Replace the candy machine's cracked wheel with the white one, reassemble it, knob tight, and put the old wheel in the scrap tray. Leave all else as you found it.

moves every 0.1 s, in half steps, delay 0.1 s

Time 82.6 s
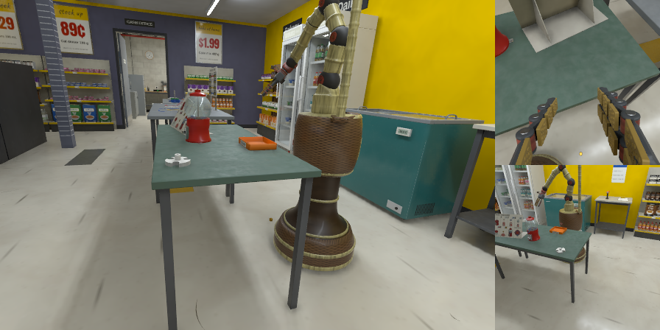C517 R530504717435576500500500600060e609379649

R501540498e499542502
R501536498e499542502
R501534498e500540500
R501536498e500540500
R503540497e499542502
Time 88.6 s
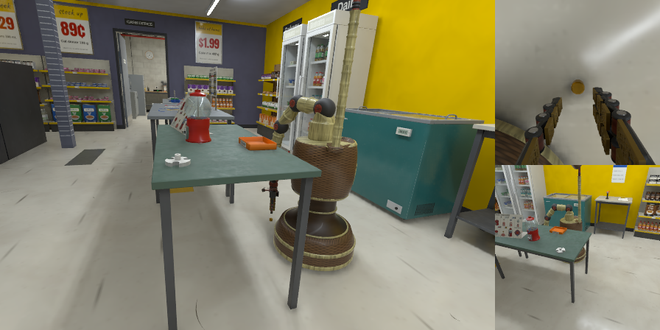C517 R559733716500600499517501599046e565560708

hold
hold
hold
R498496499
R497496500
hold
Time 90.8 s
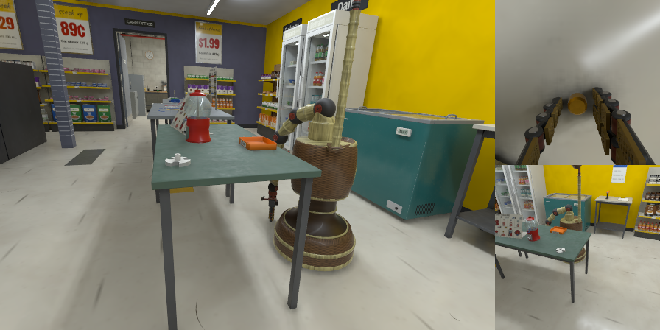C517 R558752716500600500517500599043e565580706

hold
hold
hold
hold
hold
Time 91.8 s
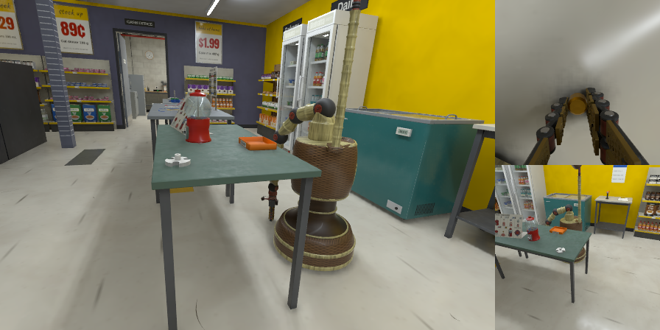C517 R559750716500600500517500599026e565578706

R503408497498500499500
R501408498
R501410498500500503500
R500410497500500506500
R498406499499500507500
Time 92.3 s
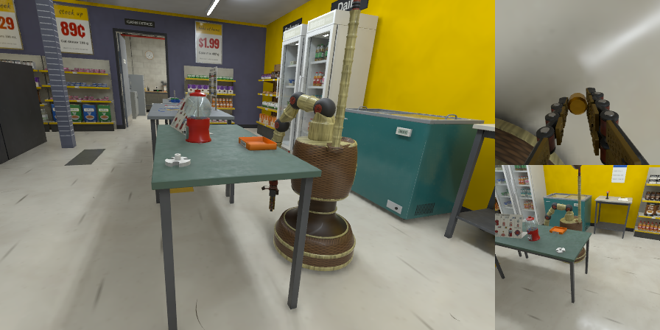C517 R558727716499600501517499599026e567554705

R499404502501498508500
R499402502501498508500
R499398502501500508500
R497394503499500510500
R497392503499500510500
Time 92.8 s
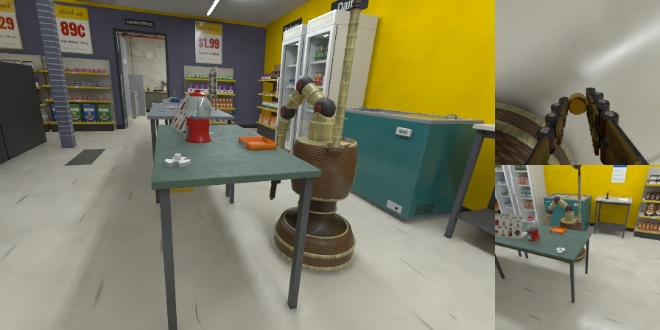C517 R557701717490600502516499599026e574530699

R497390503499500510500
R497390503499498510500
R497390503499498510500
R497390503499500510500
R496390505501500511500
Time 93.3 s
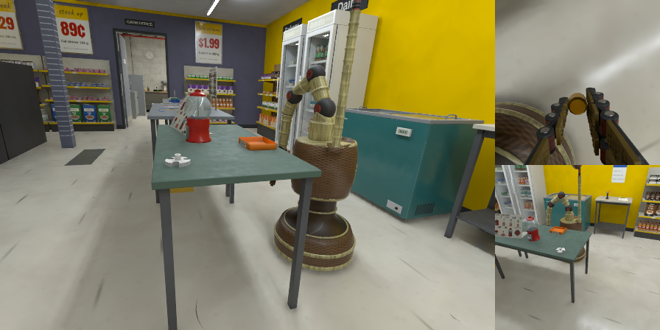C517 R557672718481598503516500599026e582503694

R496388505502498510500
R497388503501498508500
R497390503499498510500
R495390503498498511500
R493390502499498510500
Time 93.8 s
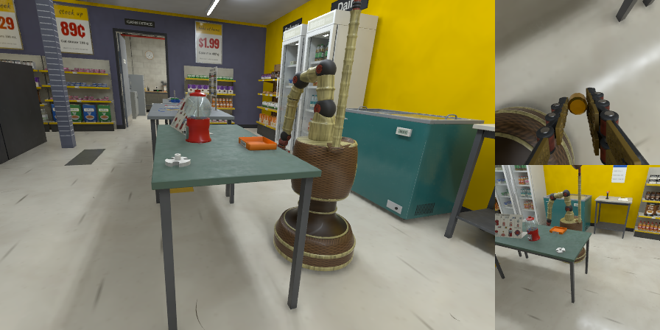C517 R556642719471596505515499599026e590477687

R490390502499498510500
R489390501501496511500
R486388501501496511500
R483388498499496510500
R480390498498494511500
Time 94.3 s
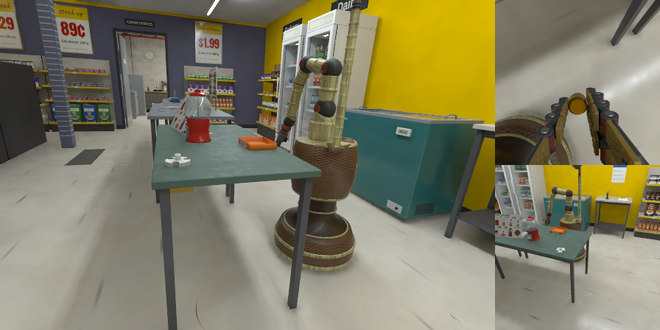C517 R553613720462592506513499599026e596453678

R477392499499492513500
R474392496499492513500
R471390493499494513500
R468392494499494513500
R466392494500492516500
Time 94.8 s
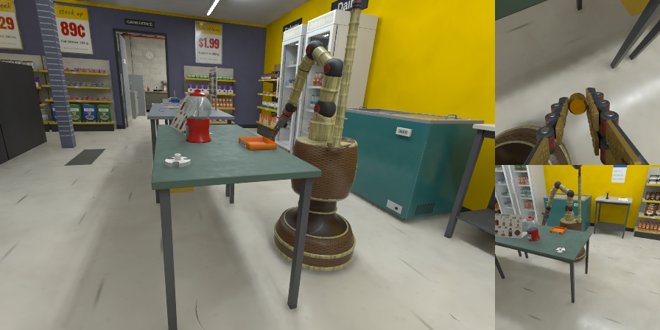C517 R547584719452588504507499600026e602434666

R463394491500490516500
R461394490498490514500
R458396490498490514500
R457398489498490514500
R462414488499490513500
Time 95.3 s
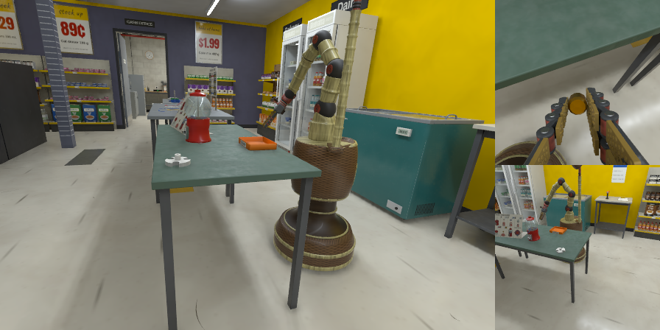C517 R536556717441581500500500600026e607424653

R473434492499494510500
R484462497499496507500
R494482498
hold
hold
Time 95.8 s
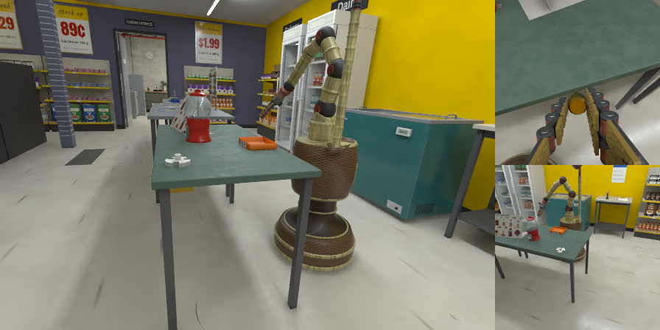C517 R530542715436577496494500600026e609420648

hold
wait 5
R503490497
R503480497e501486498
R503470500e499474502
R502460501e499464502
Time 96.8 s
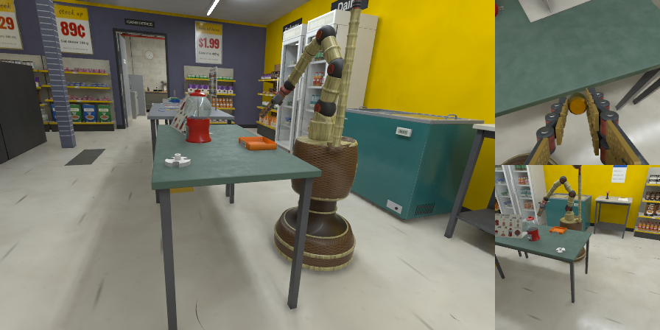C517 R530539715436576496494500600026e610419647

R501454498e500460500
R501446498e501456496
R503448497e501456496
R501454498e500458500
R501456498e499460502
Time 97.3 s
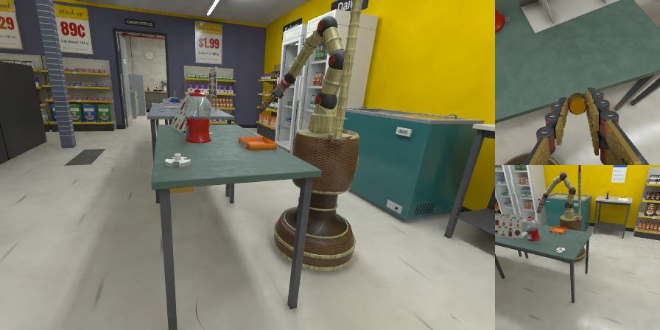C517 R530527715436577496494500600026e610408646

R501456498e499460502
R501454498e500458500
R501456498e499460502
R501460498e497460503
R501458498e499460502
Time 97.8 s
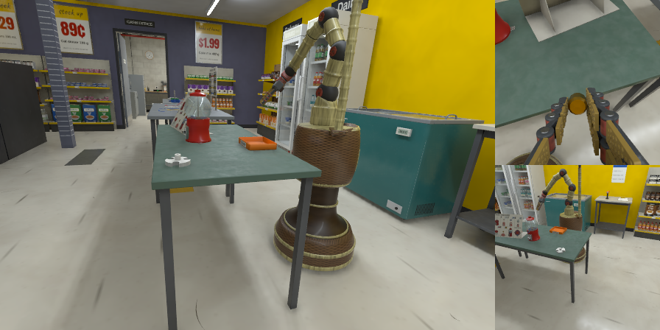C517 R530516715436577496494500600026e610397646

R501456498e499460502
R503454497e500460500
R503458497e499460502
R501456498e499460502
R501456498e499460502
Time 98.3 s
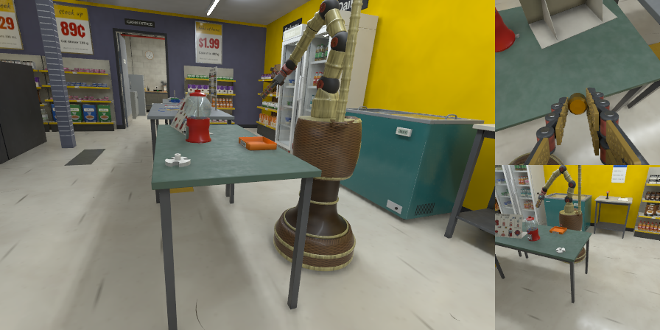C517 R530505715436577496494500600026e610386646

R501456498e499460502
R501458498e499460502
R501460498e499462502
R501458498e499462502
R503460497e499462502
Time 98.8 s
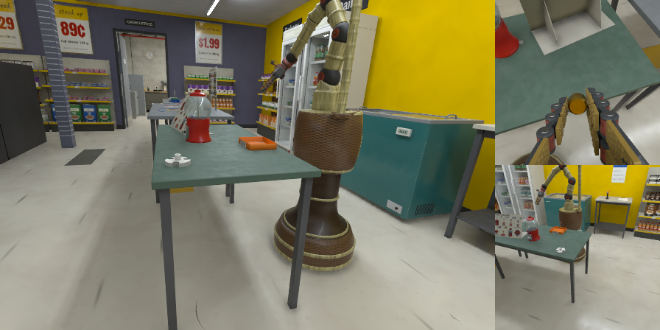C517 R530494715436577496494500600026e610375647

R504458498e499462502
R504460498e499462502
R501464498e496464505
R501474498e495468509
R501484498e496480507
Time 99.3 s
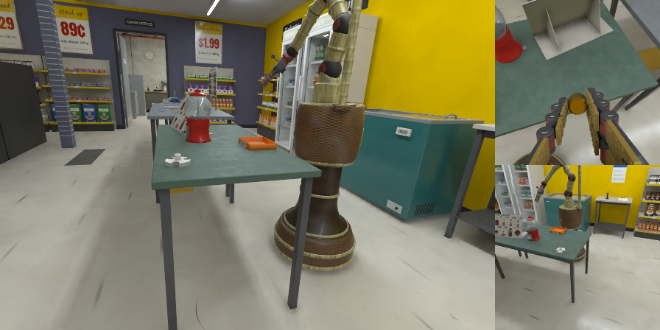C517 R530485715436577496494500600026e610365647

Re497492503
hold
hold
hold
B498501499
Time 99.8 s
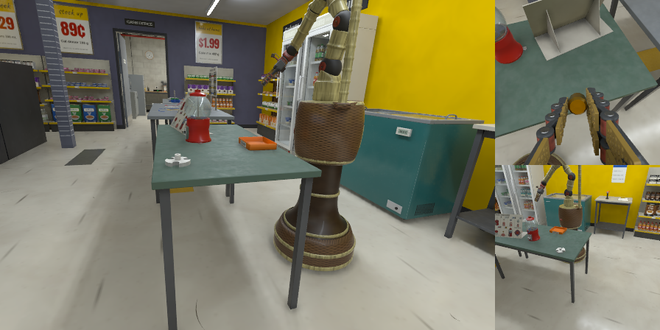C517 R530484715436577496494500600026e609362648

B495503496
B491506492
B487510489
B483512486
B479515482
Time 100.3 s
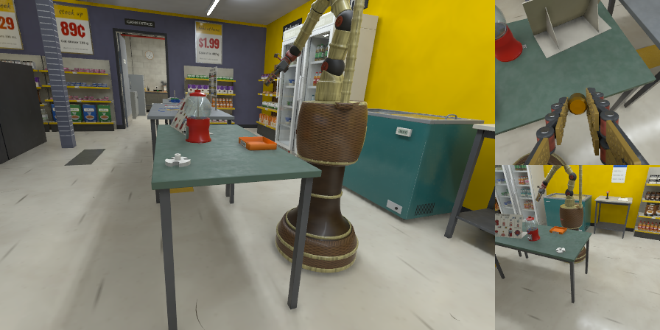C517 R536484714436577498497500600026e613362644

B476518479
B473520476
B469522473
B466525471
B463527468
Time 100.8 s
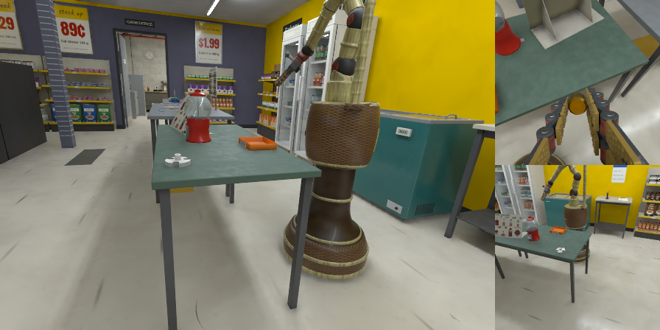C517 R556484708436577503506500600026e626362633

B460529466
B457532464
B455534461
B453535459
B451536458
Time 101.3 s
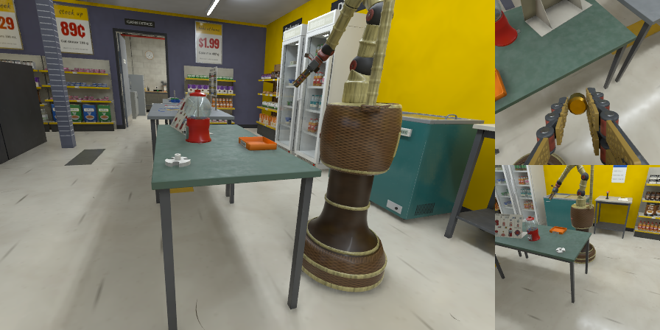C517 R587484695437577512520500598026e645362612

B450538457
B449539455
B447540454
B446541454
B446541453
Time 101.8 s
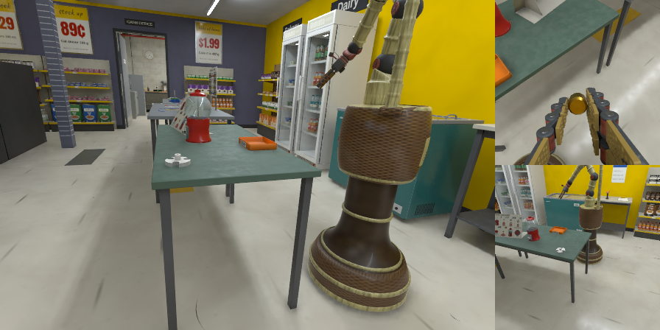C517 R621484674440577523536500593026e664362583

B446541453
B446541453
B446541453
B447540453
B448540454
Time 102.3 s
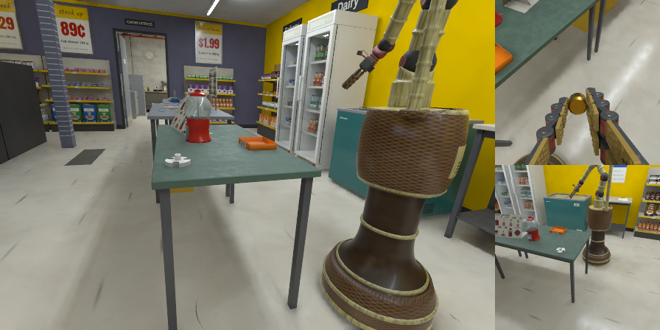C517 R653484645445576533552500585026e679362548

B448539456
B450538457
B452536458
B453535460
B455533462
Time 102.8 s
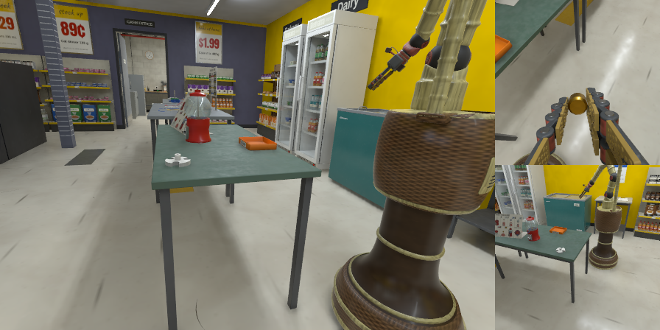C517 R679484611452577543567500575026e688362508

B458531463
B461530465
B463528468
B466525471
B469522474
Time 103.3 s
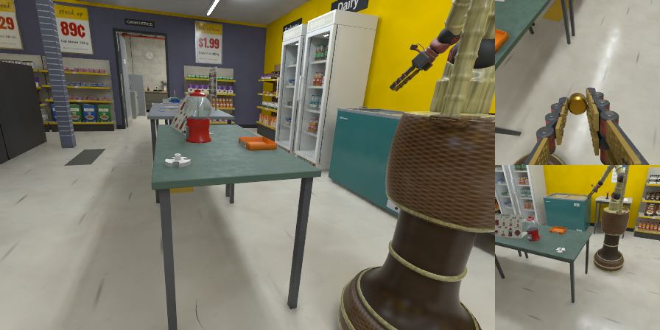C517 R692484587457577548575500566026e689362486

B473520477
B476517480
B480514483
B484512486
B487509489
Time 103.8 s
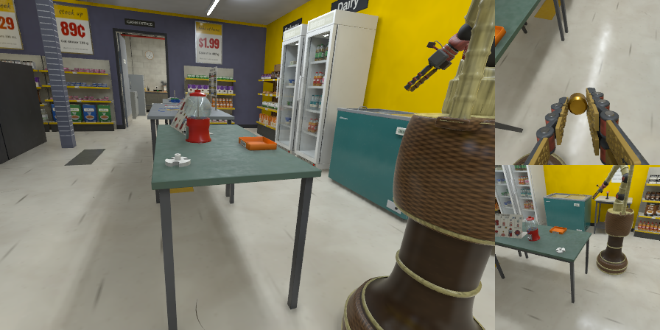C517 R700484570461576551580500560026e688362468

B491506492
B495504496
hold
B500502500
B499504499
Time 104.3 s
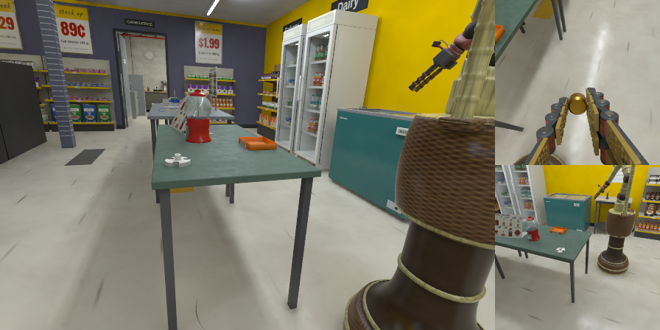C517 R701484565462577552581500558026e688362462

B497506497
B496509496
B496511496
B495513495
B494516494
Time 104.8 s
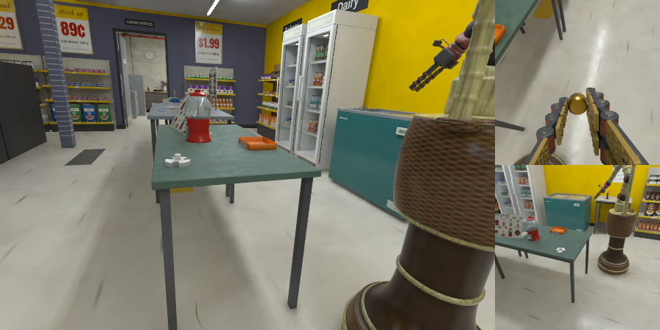C517 R700484561463576553582500557026e685362459

B493519493
B492521492
B491523492
B490525491
B489527490
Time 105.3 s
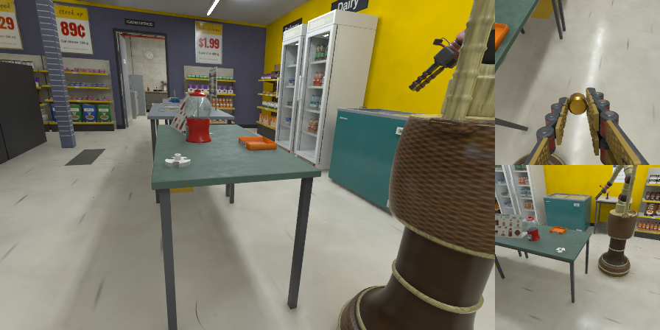C517 R694484553464577554583500555026e677362451

B488529489
B487531488
B487533487
B486536487
B485538486
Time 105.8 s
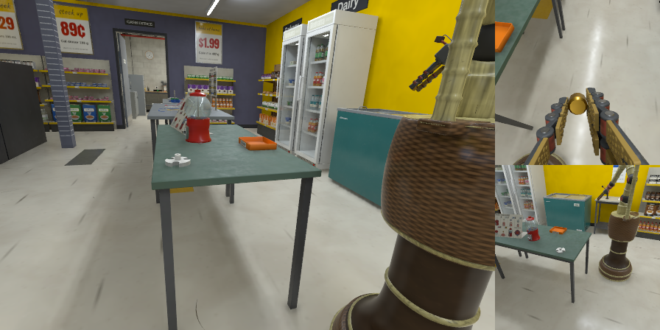C517 R686484539467577555586500551026e665362439

B485539485
B484541485
B483542484
B483544483
B482546483
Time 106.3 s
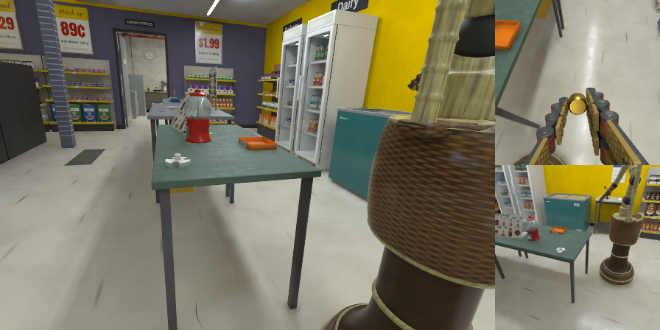C517 R675484523470577557589500546026e648362424

B481548483
B481549482
B481550481
B480551481
B480552480
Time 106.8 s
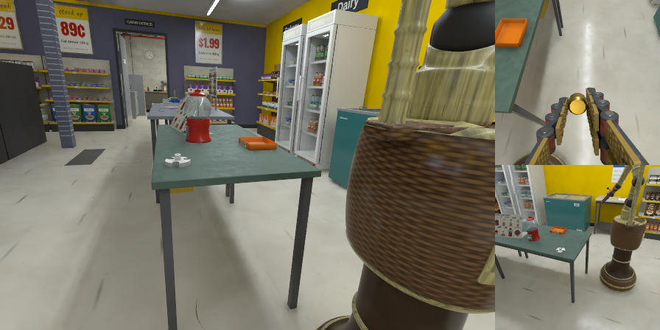C517 R659484503474577559592500540026e626362407

B480554480
B479555480
B478556479
B478556479
B478557479
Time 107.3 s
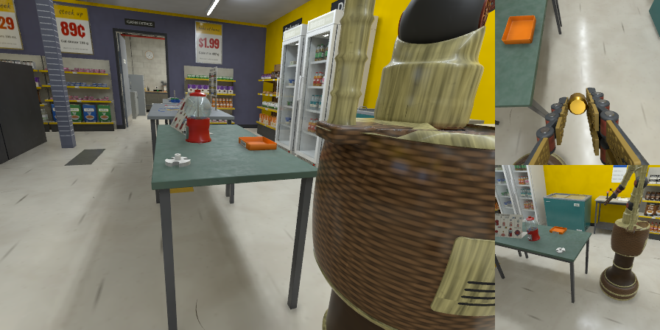C517 R641484483479577561595500533026e600362390

B478558478
B478558478
B477559478
B477559478
B477559478
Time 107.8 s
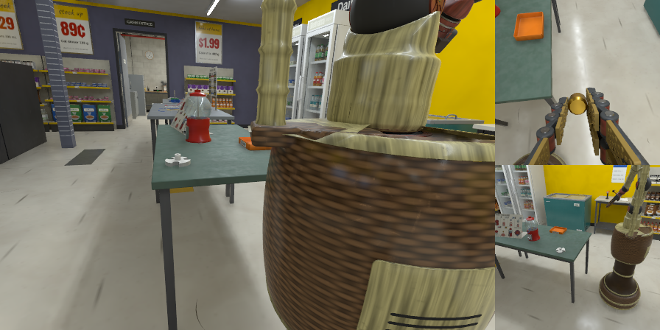C517 R619484464484577562597500525026e571362374

B477560478
B477560478
B477560478
B477560478
B477559477
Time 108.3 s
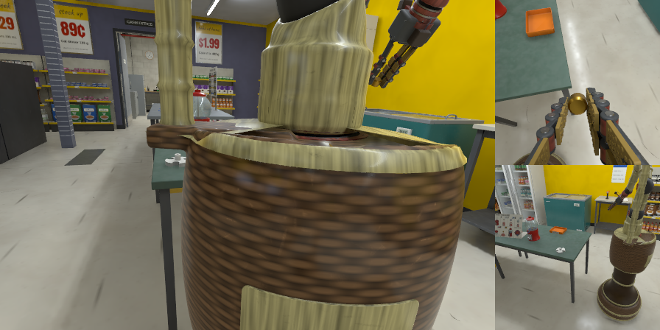C517 R595484445489577563599500516026e540362360

B478559478
B478558478
B478558478
B478558479
B478557479
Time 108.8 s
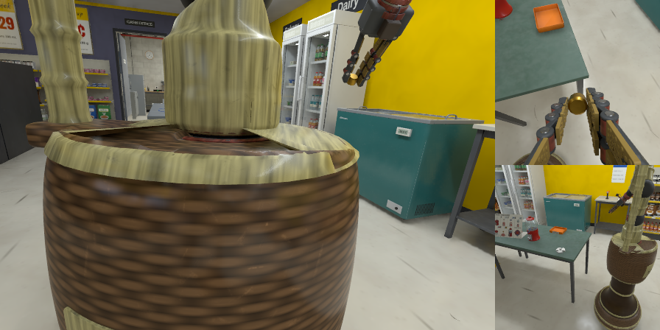C517 R571484429495577564600500508026e508362349

B478556479
B479555479
B479554480
B479553480
B480552481
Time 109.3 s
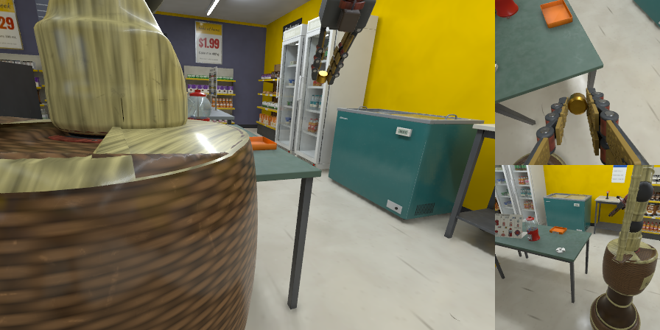C517 R546484416500577564600500500026e477362341

B481550481
B481549482
B481548482
B482547482
B483545483
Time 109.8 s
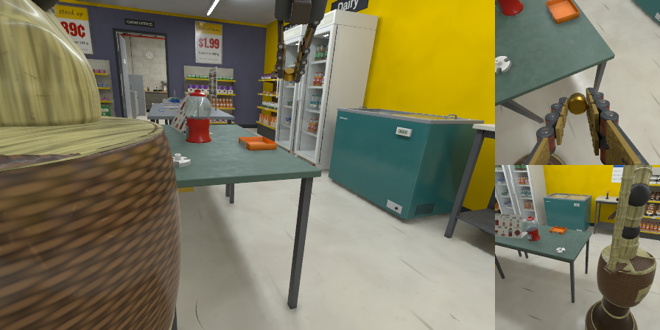C517 R523484406504577564600500493026e449362336

B483543484
B483541485
B484540485
B485538486
B486536487
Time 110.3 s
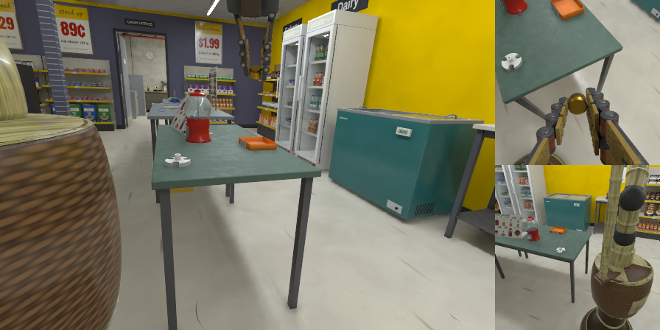C517 R503484398508577564599500487026e425362333

B487534487
B488532488
B488530489
B489528489
B490526490
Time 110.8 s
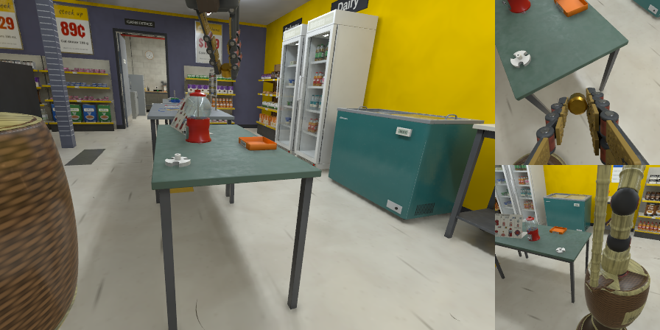C517 R488484394511577563598500482026e406362332

B490524491
B491522492
B492519493
B493517494
B494515494
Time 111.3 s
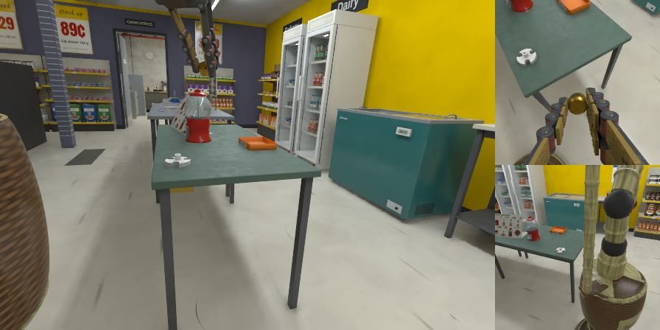C517 R477484391513577563598500479026e392362332

B495512495
B496510496
B497508497
B498505498
hold
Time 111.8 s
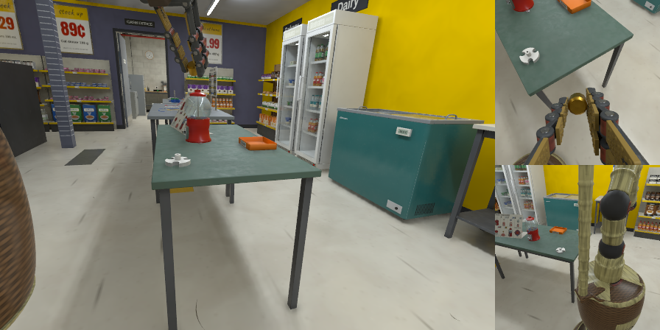C517 R472484389514577563598500478026e385362332

hold
hold
B500501500
B501503499
B503506498
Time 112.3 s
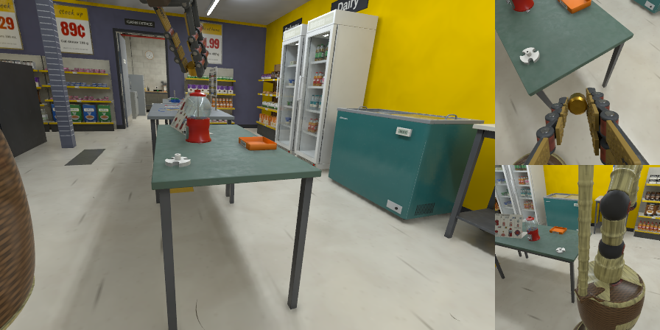C517 R472484389514577563597500478026e385362332

B505510496
B506513495
B508517494
B510520493
B511524492
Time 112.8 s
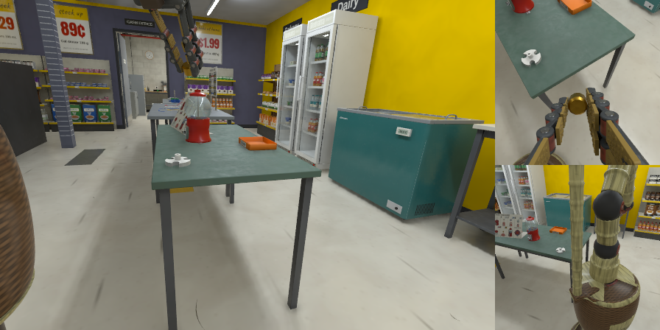C517 R468484394515577563597500476026e381362337

B513527491
B515530489
B516533488
B517537487
B518540486
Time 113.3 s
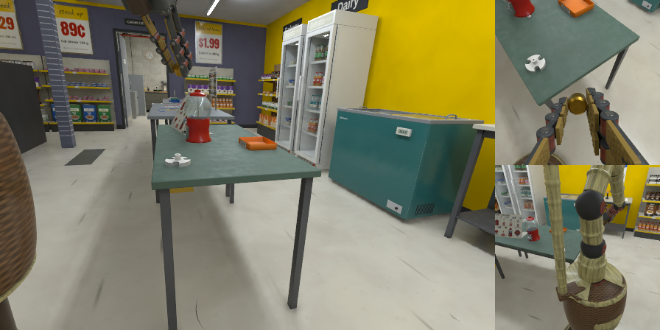C517 R460484404518577562596500472026e371362349

B520542485
B522545484
B523548483
B524550483
B525552482
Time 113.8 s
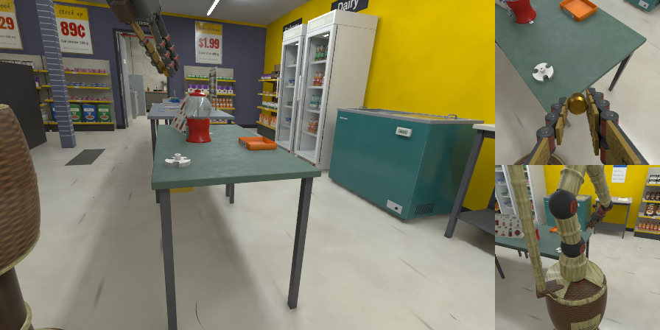C517 R448484419521577561594500466026e357362370

B526554481
B527557480
B528559479
B529560479
B530561478
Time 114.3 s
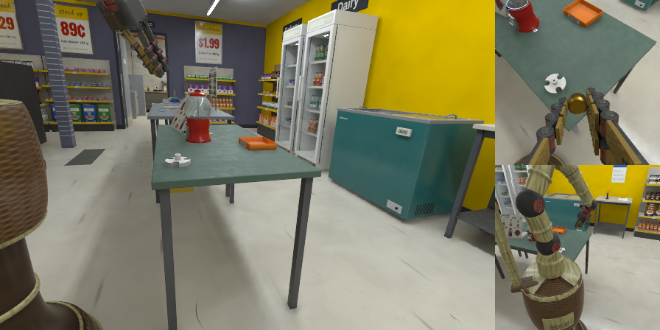C517 R433484442526577559591500459026e336362403

B531563477
B532565477
B532566477
B532566477
B532567477
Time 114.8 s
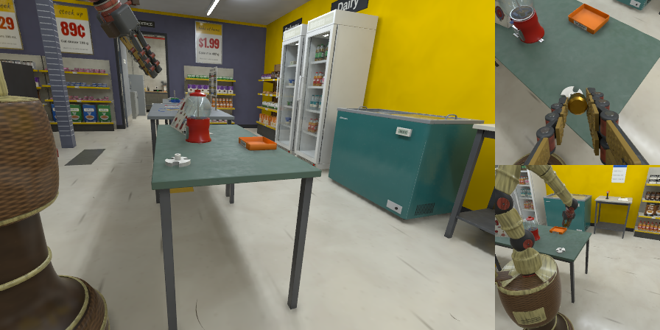C517 R421484465531577556587500452026e323362430

B533567476
B533568476
B533568476
B533568476
B533568476
